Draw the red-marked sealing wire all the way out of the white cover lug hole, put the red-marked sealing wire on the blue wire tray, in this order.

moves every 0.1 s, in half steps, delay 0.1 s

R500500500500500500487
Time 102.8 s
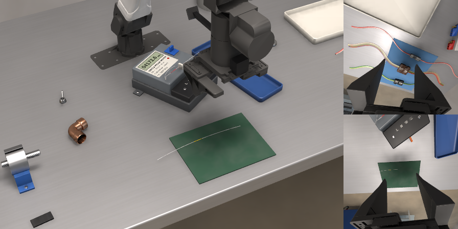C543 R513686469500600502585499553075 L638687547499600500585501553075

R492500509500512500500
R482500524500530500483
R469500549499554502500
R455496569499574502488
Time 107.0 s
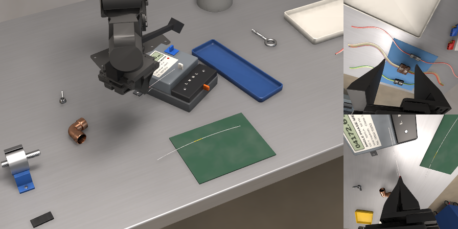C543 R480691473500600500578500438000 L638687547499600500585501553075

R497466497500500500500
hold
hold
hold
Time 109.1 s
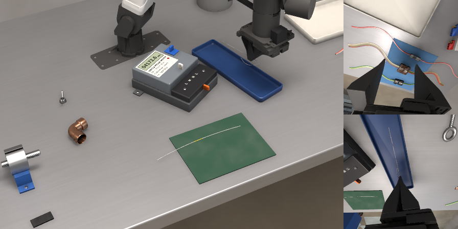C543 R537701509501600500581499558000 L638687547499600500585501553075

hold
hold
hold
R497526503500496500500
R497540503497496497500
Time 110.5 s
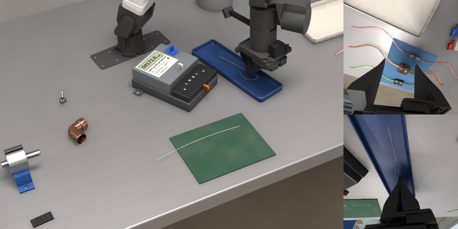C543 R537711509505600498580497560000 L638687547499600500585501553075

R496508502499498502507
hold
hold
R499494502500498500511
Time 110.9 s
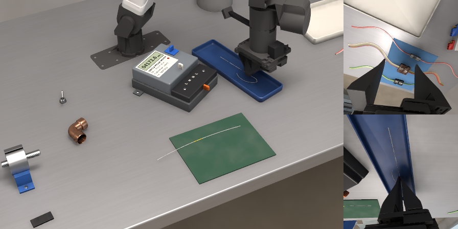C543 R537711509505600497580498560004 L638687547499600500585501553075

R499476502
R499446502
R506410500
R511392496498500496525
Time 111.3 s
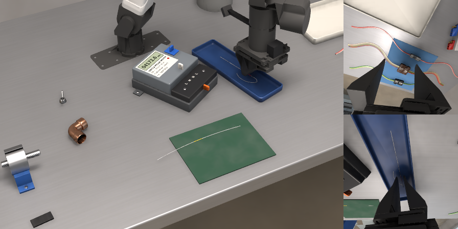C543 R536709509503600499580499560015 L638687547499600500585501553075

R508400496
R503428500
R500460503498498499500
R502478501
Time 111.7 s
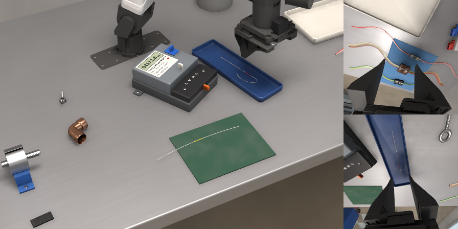C543 R537694509504600498580498560040 L638687547499600500585501553075

hold
hold
hold
hold
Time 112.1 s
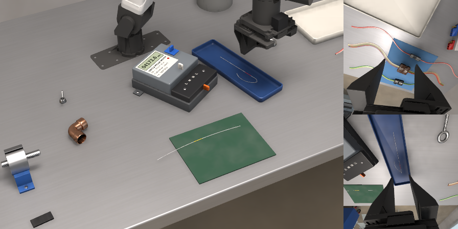C543 R537693509503600498580499560040 L638687547499600500585501553075

hold
hold
hold
hold
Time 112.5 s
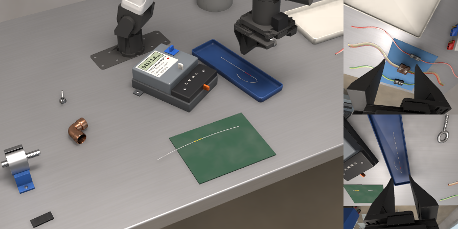C543 R537693509503600498580499560040 L638687547499600500585501553075

hold
hold
hold
hold
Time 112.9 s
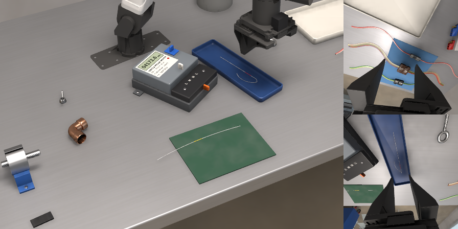C543 R537693509503600498580499560040 L638687547499600500585501553075

done
